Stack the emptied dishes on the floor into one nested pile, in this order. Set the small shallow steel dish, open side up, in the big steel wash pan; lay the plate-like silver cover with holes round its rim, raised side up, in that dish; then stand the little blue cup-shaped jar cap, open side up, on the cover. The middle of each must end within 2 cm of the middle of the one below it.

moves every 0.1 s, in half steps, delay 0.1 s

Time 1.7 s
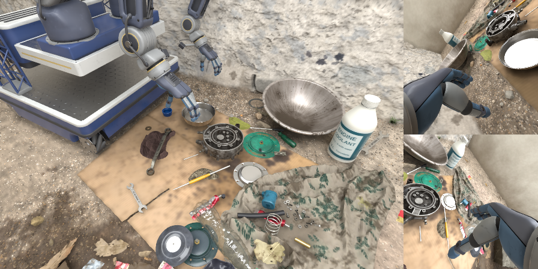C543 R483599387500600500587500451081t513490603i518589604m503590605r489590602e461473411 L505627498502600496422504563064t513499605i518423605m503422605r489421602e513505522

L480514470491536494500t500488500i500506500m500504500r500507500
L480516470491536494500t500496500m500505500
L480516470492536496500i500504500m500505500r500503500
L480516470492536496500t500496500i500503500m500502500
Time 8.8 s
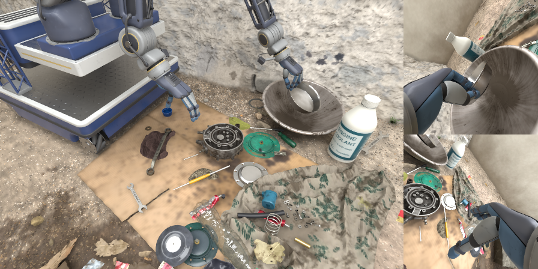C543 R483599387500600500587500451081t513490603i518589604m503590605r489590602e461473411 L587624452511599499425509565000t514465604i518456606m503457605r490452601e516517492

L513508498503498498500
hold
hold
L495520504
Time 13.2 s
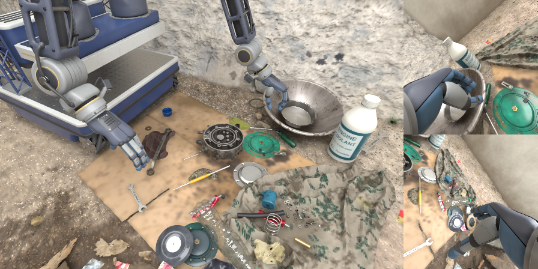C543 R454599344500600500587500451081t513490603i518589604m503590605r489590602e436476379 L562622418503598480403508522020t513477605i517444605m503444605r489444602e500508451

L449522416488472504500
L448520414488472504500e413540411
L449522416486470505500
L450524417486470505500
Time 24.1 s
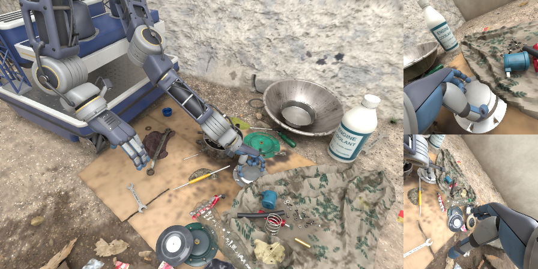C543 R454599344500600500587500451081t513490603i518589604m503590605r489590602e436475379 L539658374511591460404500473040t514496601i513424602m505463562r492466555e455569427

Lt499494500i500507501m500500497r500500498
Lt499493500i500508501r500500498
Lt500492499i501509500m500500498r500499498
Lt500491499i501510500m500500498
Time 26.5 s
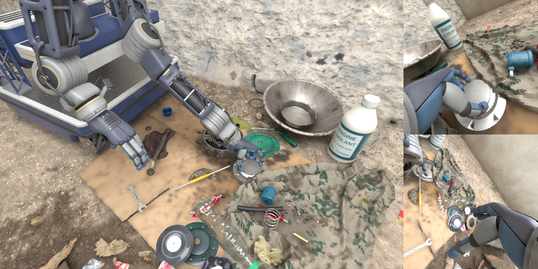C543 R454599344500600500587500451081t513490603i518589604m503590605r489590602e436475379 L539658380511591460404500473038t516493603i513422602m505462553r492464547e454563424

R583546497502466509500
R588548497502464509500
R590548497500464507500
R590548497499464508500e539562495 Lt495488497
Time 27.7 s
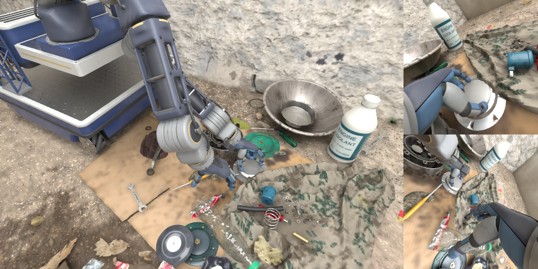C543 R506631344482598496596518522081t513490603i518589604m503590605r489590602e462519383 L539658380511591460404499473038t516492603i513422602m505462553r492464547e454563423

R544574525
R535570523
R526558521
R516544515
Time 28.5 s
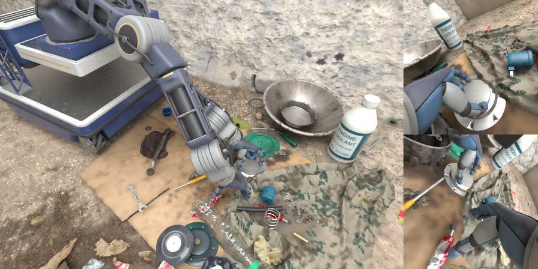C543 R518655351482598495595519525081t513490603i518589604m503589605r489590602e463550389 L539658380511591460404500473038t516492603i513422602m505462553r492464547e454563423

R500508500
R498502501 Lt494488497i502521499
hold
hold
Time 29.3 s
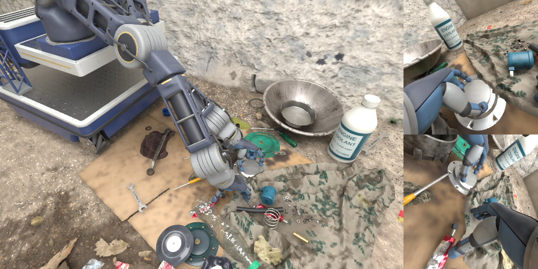C543 R518658350485598491593517531081t513490603i518589604m504589605r490590602e461554389 L539658380511591460404499472038t515492603i514422602m505462553r492464547e454563423

R496508498498490494500m500502501 L502494506
R494506499499496496500 L503490508
Rm499502501 L506488511502500499500
Rm499502500 L508486514t499488497i500521498
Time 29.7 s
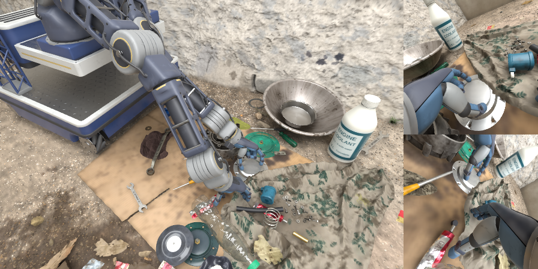C543 R518658349492599489591511539081t513490603i518589604m504589605r490590602e459555387 L539657381511591460404500473038t512493603i515422602m505462553r492464547e454562423

Rm499502500 L512486519
L514488522t500487497
Rm498500501 L519486526
Rm498498501 L522486529t501490497i499510498m500500499
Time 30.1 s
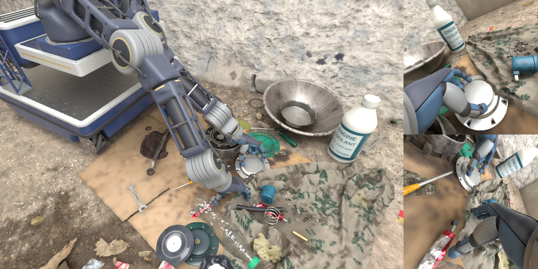C543 R518659349493599489591511539081t513490603i518589604m504593605r490590602e459555387 L541655384511591461404500473030t512489602i515432602m505462553r492464547e456558422

Rm498497501 L520484527t502497499i499500500
L516486525t501508495i498492493m500501509r500502509
Rm498496501 L508490511t500513494i499487493
Lt498511495
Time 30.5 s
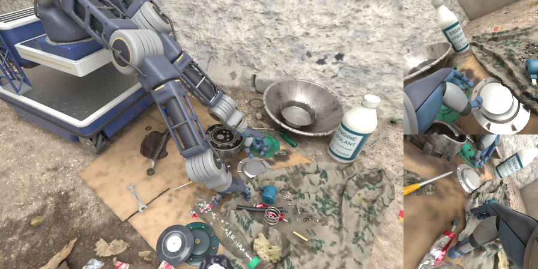C543 R518659349493599489591511539081t513490603i518589604m504592605r490590602e459555387 L545652390511591461404500472017t513481599i514440599m505463554r492465549e462552422

Rm498496501 Lt498506496i499493498m500500503
R500498500500500500500m499495501 Lt500503498
hold
Rm499496501
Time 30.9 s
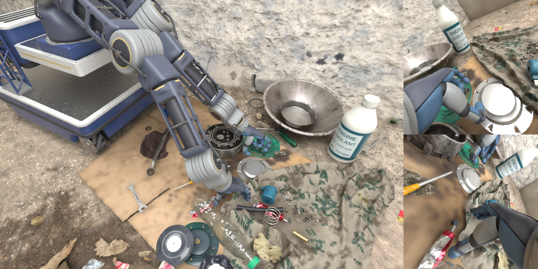C543 R518659349493599489591510539081t513490603i518589604m503591605r490590602e459555387 L546652390511591461404500473033t512492593i513429593m505464562r492466556e462551422

hold
hold
R498494501499504506500m500498501 L496500481t500501501i500498502
R500488503500506510500 L489504463t500505507i501495508
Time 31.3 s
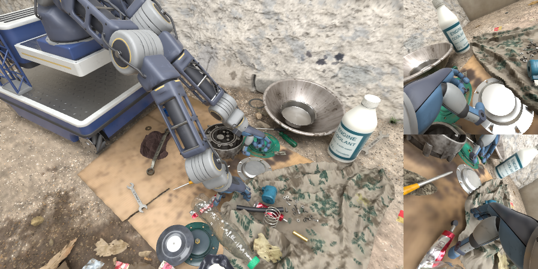C543 R518658349493599489591510539081t513490603i518589604m502589605r490590602e459555387 L546652390511591461404500473034t513493593i512429593m505464562r492466556e462551422

R502488503502510513500 L486510455t500506508
R504488505504514515500m501499500 L489516463i500496505
R502492506505518514500 L492520473
R502494506506520508500 L495520486t500501501
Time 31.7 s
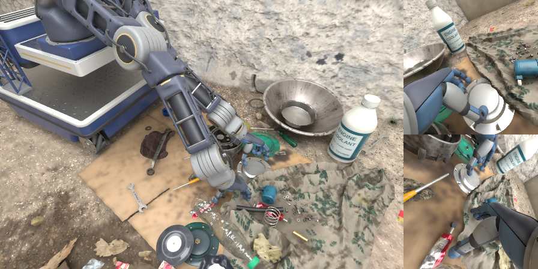C543 R518657350484598492593518533081t513490603i518589604m503588606r490590602e461554389 L544654382511591461404500473043t513499600i513423601m505464562r492466556e458560423

R499498506506516505500 L497514492
R501502504504512502500m500501500 L499510498
R500504503 L500506500
R498504501
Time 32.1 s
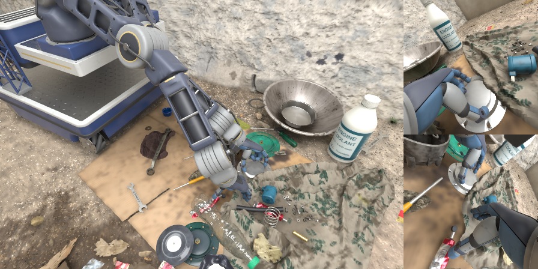C543 R518657351479598498595521523081t513489603i518589604m503588606r490590602e462554390 L543658380511591461404500473045t513500601i512422602m505464562r492466556e457566426

Rm500501499
L500502503
Lt499500500
Rm500502500
Li500504496
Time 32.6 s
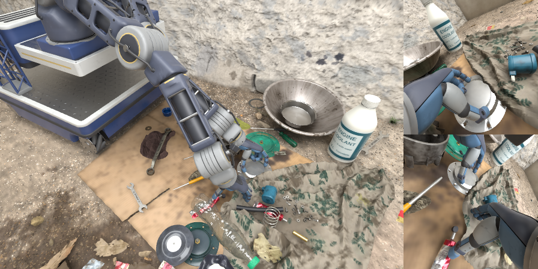C543 R518657351479598498595521522081t513489603i518589604m504589605r490590602e462555390 L543658380511591461404500473045t513500601i513421602m505464562r492466556e457566426

R498502501 Li500505494
R498504501 L500504500i500505494
R498506501 Lt499495500i500504502
R498508501501502502500m499503500 L500502503t499492500i500506503m500500498r500500498
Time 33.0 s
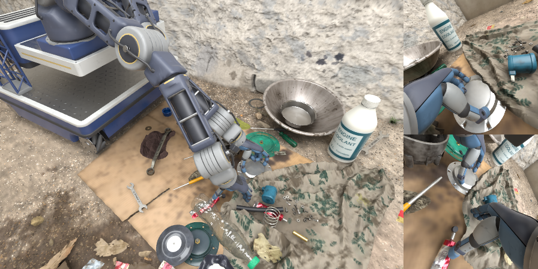C543 R519657351480598498595520522081t513489603i518589604m504588605r490590602e462555390 L543659379511591461404500473044t513501601i513425596m505464562r492466556e458567427

R496506501500504503500m499504500
R493506498501508504500m498506500 Lt500492498i501505499m500500497r500500497
R494506492499512506500 Li500504499
R493504488499516506500m497506501 Lt499494499i500504499m500500498r500500498
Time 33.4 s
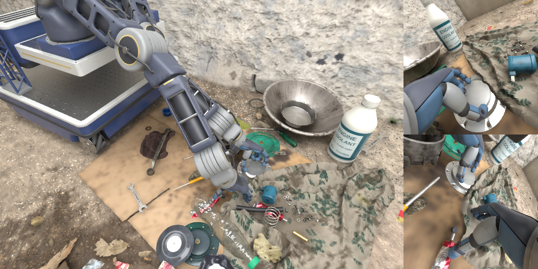C543 R519657351480598500596520519081t513489603i518589604m505588604r490591602e461556390 L543658380511591461404500473037t514496600i513429598m505464560r492466553e457567427

R490504487499518506500 Lt499494500i500504500m500500498
R489506486499518506500m495504501 Lt499493499r500499498
R491506484498520507500 Lt499492499i500504499m500500498
R490506483498520507500m495500501 Lt499491499i500505499
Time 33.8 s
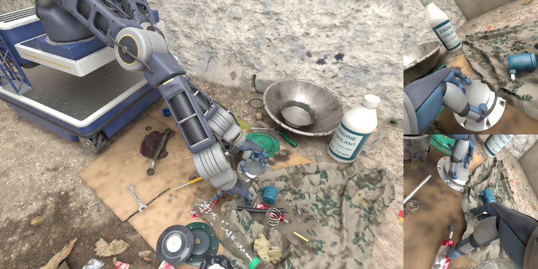C543 R519657349479598503598521508081t513489603i518589604m507593605r490591602e461556390 L543658379511591461404500473035t514495599i514432597m505463558r492465551e457567427

R490506483498520507500r499498500 Lt499490499i500504499m500499498r500500499
R489506486498518507500m492496501r499498501 Lt498491499i500504499r500500499
R489506488498514507500m491495501 Lt498495499i500500499
R488506491500512507500m491494502 Lt499502499i500495500
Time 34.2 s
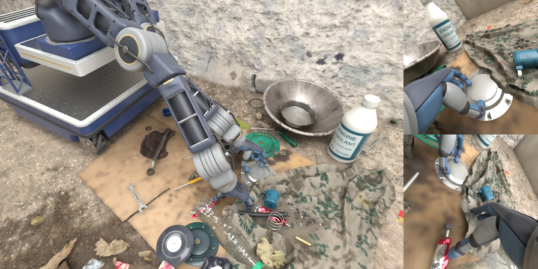C543 R519657346478598504598522497081t513489603i518589604m506594604r489591602e461556390 L543659380511591461404500473025t514488598i514438596m505463556r492465550e457567427

Rm492494502 Lt500499496i500501495m500501501r500500501
R489508498499504506500m494494502r500498500 Lt500497494i500505495m500501502
R490508500m495494501r500499500 Lt500493493
Rr500501500 Lt499506498i499490502m500500505r500501505
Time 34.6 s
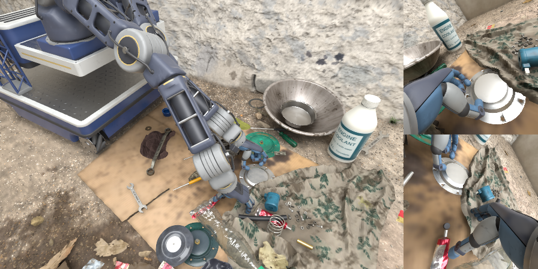C543 R519657345478597505597522494081t513489603i518589604m502592605r489589602e461557390 L543659380511591461404500473022t513486593i514440591m505463557r492465550e458567427

Rm497495501 Lm500500505
Lm500500504r500501504
R500498500500500500500m499495502
hold
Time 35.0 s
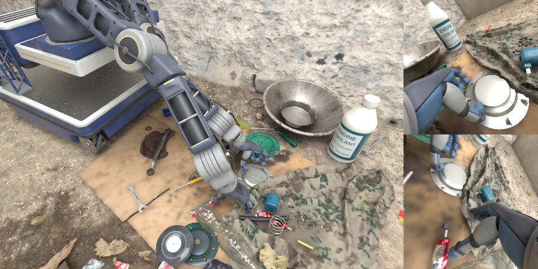C543 R519657345478597505597522494081t513490603i518589604m500590605r489590603e461557390 L543659380511591461404500473033t512492592i513429594m505464562r492466555e458567427

hold
Rm499499500
Rm500499500
Lt500502502i500498502
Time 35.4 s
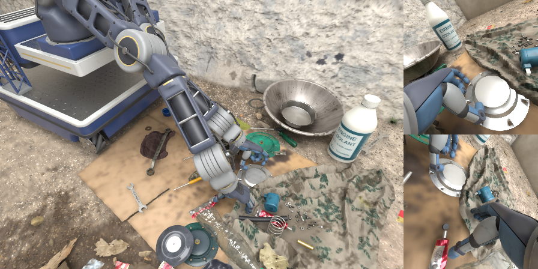C543 R519657345479598505597522494081t513489603i518589604m500587606r489590603e461557390 L543659380511591461404500473034t512492592i513429594m505464562r492466555e457567427

Rm501500500 L498490491t501506508i500491510
L497480480500502500500t500510511i500491511
Rm502501500 L496478468500508500500t501509509
Rm503501500 L495484464500512500500i500498502
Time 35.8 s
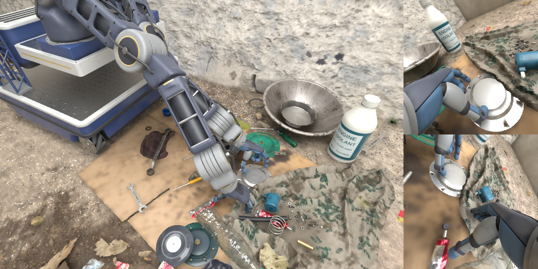C543 R519657345478597505597522494081t513489603i518589604m501588606r489590603e461557390 L543657377511591461403500474047t513500602i512418604m505464562r492466555e457566426

L497490472500510500500t500502501i500499501
L499496488
Rm502501499 L500498497
Rm502502499r500500499
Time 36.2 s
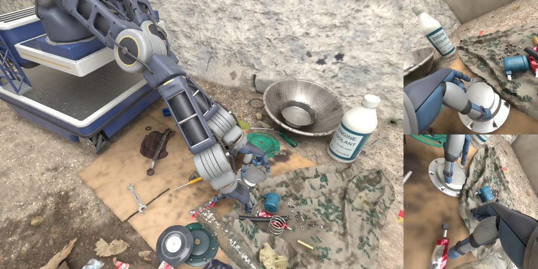C543 R519657345478597505597522493081t513489603i518589604m503588606r489590603e461557390 L542655372508592461402500479051t513504604i512417605m505464562r492466555e459566427

hold
hold
Rm500502500 Lt500501500i500499500
Lt500503500i501497499
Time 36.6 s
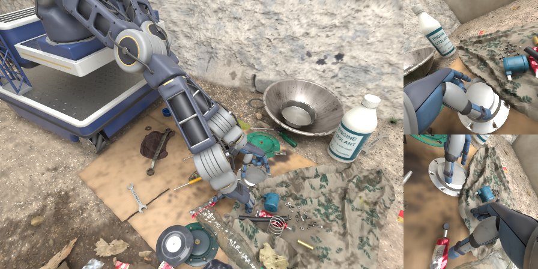C543 R519657345478597505597522493081t513489603i518589604m504589605r489590602e461557390 L542655372509591460402500479051t513504604i512417605m505464562r492466555e459566427

Lt500505500i501495499
Rr500499501 Lt500505499i500495499
hold
Rm499502500
hold
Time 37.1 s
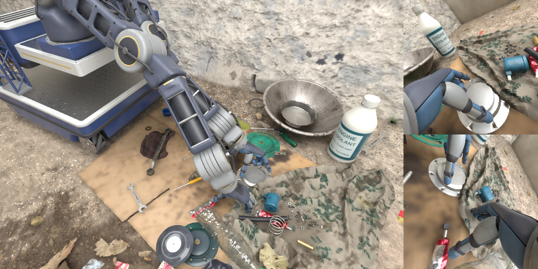C543 R519657345478597505597522494081t513489603i518589604m504589605r489590602e461557390 L542655372509591460402500479059t513510603i513412604m505464562r492466555e459566427

R498498501
hold
hold
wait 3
R498502501 L499506498t500497501i500502501
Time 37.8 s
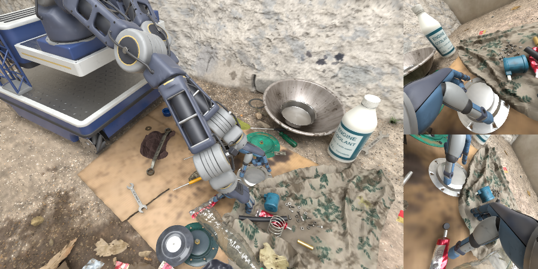C543 R519657345478597505597522494081t513489603i518589604m504590605r489590602e461557390 L542655372509591460402500479060t513510603i513413604m505464562r492466555e459566427

R498504501m499502501 L499514498
R498506501 L497516500
R497508502 L498510501
R494508502m499504500r500501500
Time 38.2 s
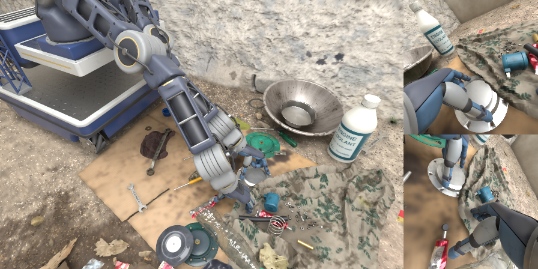C543 R520657345479598505598521494081t513489603i518589604m504587606r489589603e460558390 L542658372508591460402500479056t513507604i513415605m505464562r492466555e461569429

Rm499506499
hold
Rm498507499
Rm498508499 Lt500494500i500505500
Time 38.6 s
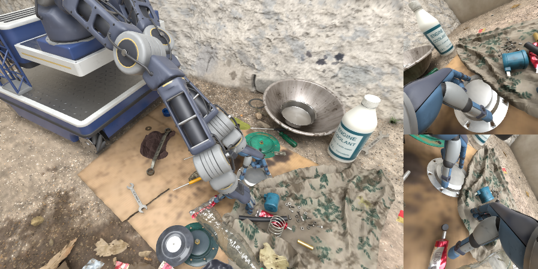C543 R520657345480598505598521494081t513489603i518589604m504587605r489590602e460558390 L542659372509591460402500479056t513507604i513415605m505464562r492466555e461570430

R492508503 L500498497
Rm498509499 Lt500499500i500502500
R492508503m497510499 L502500499t500493502i500506502m500500499r500500499
R492510503m497511499r500499499 L500500500m500500498r500500498
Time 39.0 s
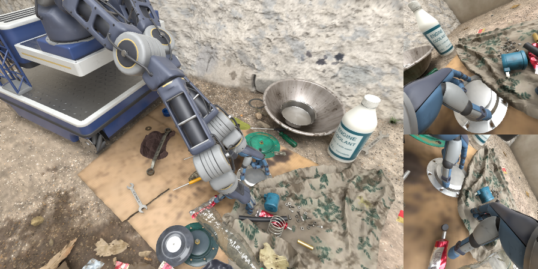C543 R520657345480598505598520494081t513489603i518589604m504586605r490590602e460559390 L542658372508591460402500479052t513505604i513418605m505464562r492466555e461570430

L500502500t500490501i500509501
Rm497512499 L498506501t500490501m500500498r500500498
R491512504m497513499 L498506501
Rr500501501 Li500507501
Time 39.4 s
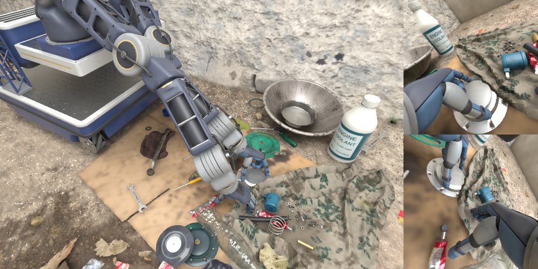C543 R520657345480598505598520494081t513489603i518589604m504586605r490590602e459559390 L542659371509591460402500479050t513504604i513419606m505464560r492466553e462571431

Rm496514499
Rm496515498
Rm496516498
Rm496516498 L500506503
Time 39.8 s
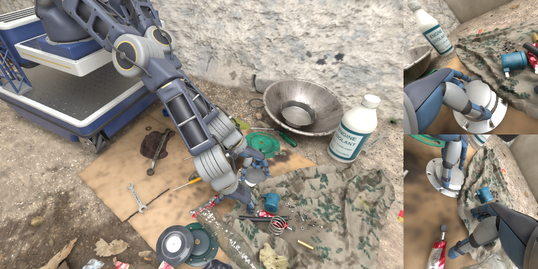C543 R521657345481598504598519494081t513489603i518589604m504586605r490591602e459560389 L542659371508591460402500479050t513504604i513419605m505464559r492466553e462571431

Rm496517497
Rm496517497 L500508510500500500500
R488512507m496517497 L499508516
Rm496517497 L503508520
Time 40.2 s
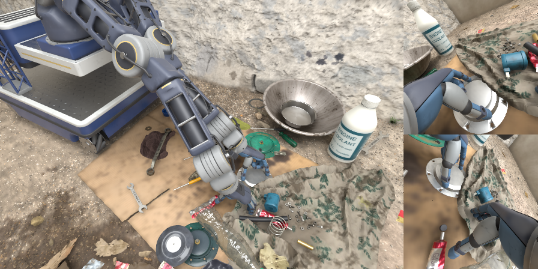C543 R521657344481598504598519494081t513489603i518589604m503588605r490591602e459560389 L542659372508591460402500480051t514505604i513419606m505464559r492466553e462571431

R488512507 L504506522
Rm497515496 L502506523
L498506524t496490501
Rr500499500 L498506524
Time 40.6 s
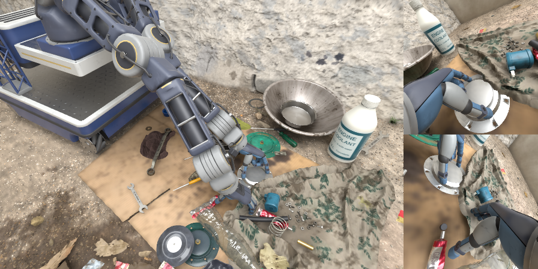C543 R521657344481598504598519494081t513489603i518589604m503593605r490591602e459560389 L543659375509591459402500480050t516505604i514420606m505464559r492466553e461569429

Rm498510498 L496506525
Rm498508499 L494508525
Rm498506499 L491506522
L492506519
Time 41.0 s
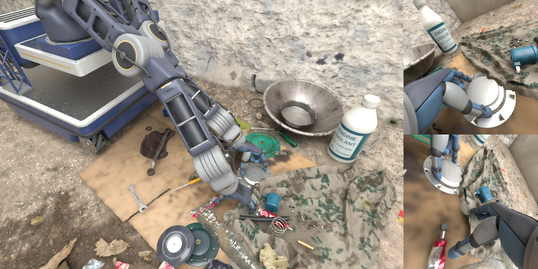C543 R521657344481598504598519494081t513489603i518589604m503595604r490591602e459560389 L542659378509591460402500480048t516503605i514420606m505464559r492466553e459566427

Rm498505499 L492506519t494493501
Rm498504500r500498500 Lt498494501
Rm499503500 L495504506
Rm499502501
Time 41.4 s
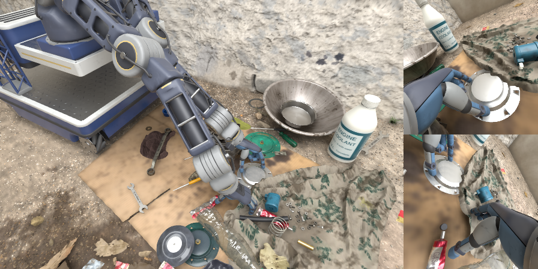C543 R521657344481598504598519494081t513490603i518589604m503595604r490590602e459560389 L541659380509591460402500479044t513499605i514421606m505464559r492466553e458563425

Rm499501501
Rm499500501r499499500 L498502501
Rm499499501 L501490492500500500500
Rm500498501 L504476479497498500500
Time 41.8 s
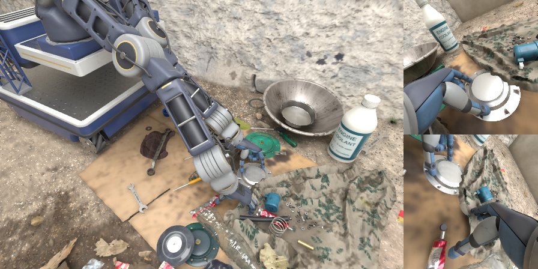C543 R521657344481598504598519494081t513489603i518589604m503595604r489590602e459560389 L541659380509591460402500479043t514498606i513421606m505464559r492466553e458563425

Rm500497502 L509476466488494497500t499496500i500505500m500500499r500499499
Rm500496502 L513486460481490494500t500496500i500504500
Rm500495502 L509498463479490496500t500495500i500505500m500500499
Rm500494502 L503500470485494496500t500507499i500493499m500500504r500501504e506532521
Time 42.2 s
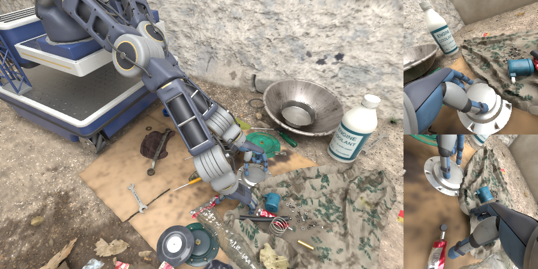C543 R521657344481598504598519494081t513489603i518589604m503594604r489590602e459560389 L543655373513587452403500474035t513493606i513429607m505464558r492465552e457566426

Rr500500501
Rm500493503
Rm501492503
R500498500500500500500m501491503 L500498500
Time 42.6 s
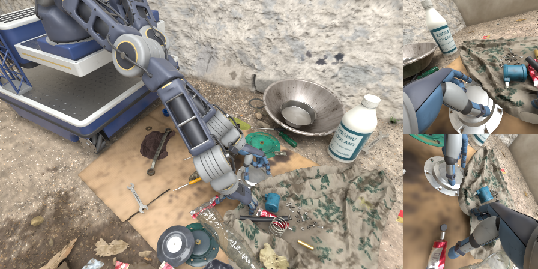C543 R521657344481598504598519493081t513489603i518589604m503594604r489590603e459560389 L543656370515584448404500473045t513500605i513422606m505464562r492466556e458570428

Rm501490503
hold
Rr500501499
hold
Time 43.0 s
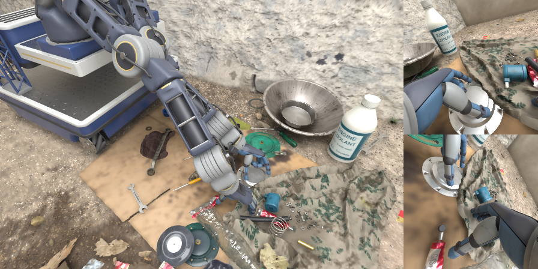C543 R521657344482598504598518493081t513489603i518589604m504587607r489589603e459560389 L543656370515584448404500473046t513501605i513421606m505464562r492466556e458570428

Rm499498500
Rm499499499
R495502504m499500499 L499500496497498500500
R492504503m499501499 L500504487492496499500e515510514
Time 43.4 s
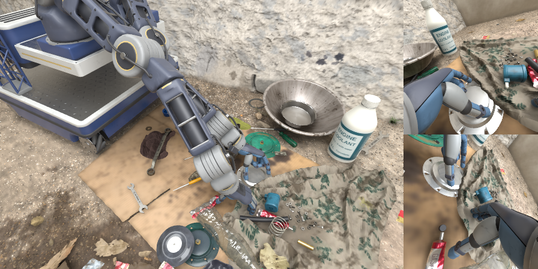C543 R521657344482598504598519494081t513489603i518589604m504586606r489590602e459560389 L543656370515584448404500473046t513501605i513421606m505464562r492466556e458570428

R489506506m499501500 L501506484490496497500e526510518
R488508507m500501500 L500508487e530508520
R486510508m500501501 L501510494496500498500e527508520
R486510508 L500508500e520508517
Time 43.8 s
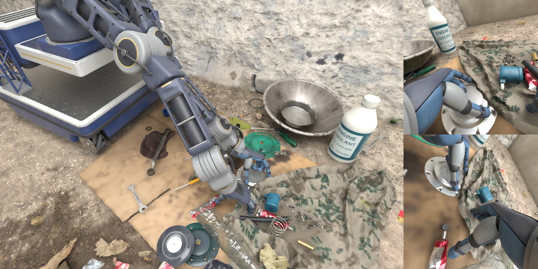C543 R520658345482598504598518493081t513489603i518589604m502589604r489590602e460558389 L543657367517582445404500471046t513501605i513421606m505464562r492466556e462572432

R486512508 L500504500e514506512
Rm501499501
Rm502498502
hold
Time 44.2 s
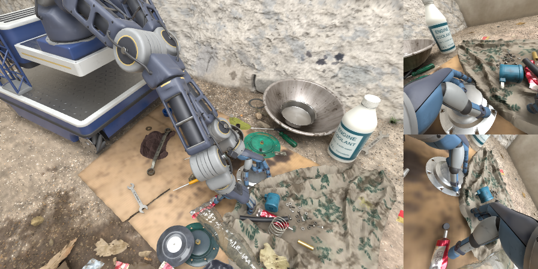C543 R520658345484599503598517493081t513489603i518589604m502591604r489591602e461556389 L543659367517581444404500471046t513501605i513421606m505464562r492466556e465573434

Rr500499501
Rm502497502 Lt500496500i500504500
R486514508
Rm502497502 Li500504500
R483518508 L500502503t499491500i500509500m500500499r500500499
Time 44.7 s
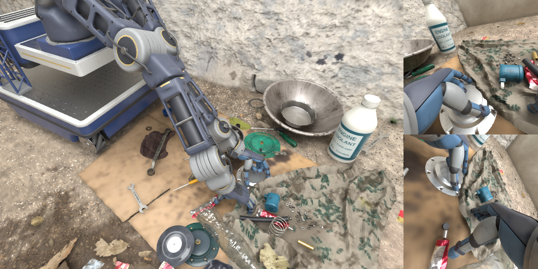C543 R520658345484599503598516493081t513489603i518589604m503591605r489590602e461556389 L543658367517581444404500471042t514498605i513424605m505464562r492466556e465573434

R482518509m502497502 L499504506t500476498i501523498m500500497r500500498
R482520509r500499500 L500506510t501464494i502535493r500500497
R483520510 L500510513i502531493m500500497
Rm501496503 L499512518t497480495i501520494m500500497r500500498
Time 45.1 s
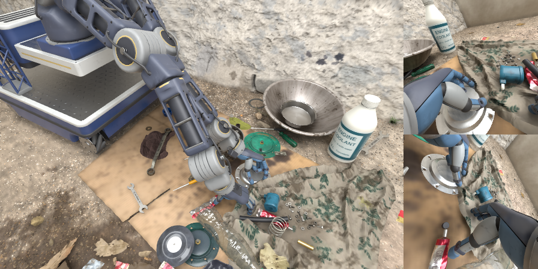C543 R520658344485599503599515493081t513489603i518589604m504591604r490590602e460556389 L544658368517581443404500471013t518479604i514442605m505463560r492466553e465573434

L496514521t495491498i500511497r500500498
Rm501495503 L495514524t494496499i500507499m500500497r500500498
L496514525t493498500i499503500r500500498
L498514527t492499500i499501501m500500497r500500498
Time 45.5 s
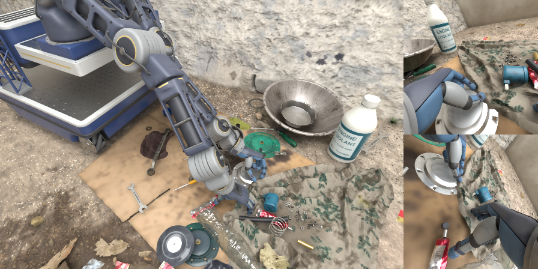C543 R520658344485599503599515493081t513489603i518589604m504591605r490590602e460556389 L543658370517580443404500471008t521476604i514448604m505463556r492466551e462572432

L499514528i499499501m500499498r500499498
Rm500495503 L499512528t490498500m500499500r500499499
L498512527m500500502r500499501
Lt488498500i499498501m500501503r500500502
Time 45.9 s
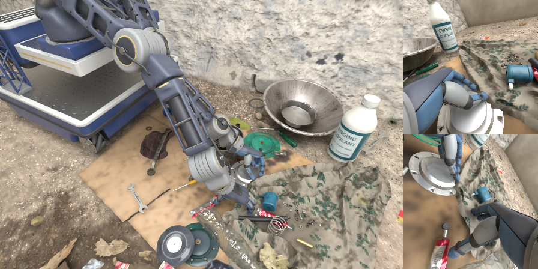C543 R520658344486599503599515493081t513489603i518589604m505590605r490590602e460556389 L543659372517580443404500471011t525479604i514448604m505463555r492466549e458571430

Rm499495503r500500499 L500510517m500501503r500500503
Lm500500503
Lm500500503r500500502
Rm498495503r500501500
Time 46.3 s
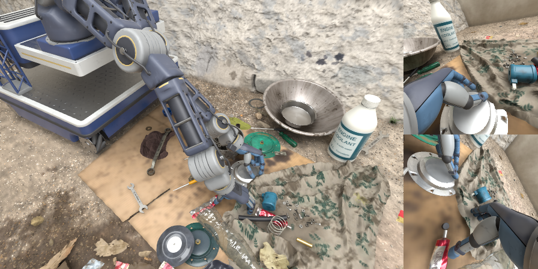C543 R520658344486599503599515493081t513489603i518589604m505590605r490589602e460556389 L543659374517580443404500471011t526479604i513446605m505464558r492465552e457571429

L499500506t489501501i499498500
L497482500t493509502i499490501m500500502r500501502
L498474497506506498500t491516501i499482501
Rm498495502 L496476495509518496500t493517500i500482500m500500502r500500502
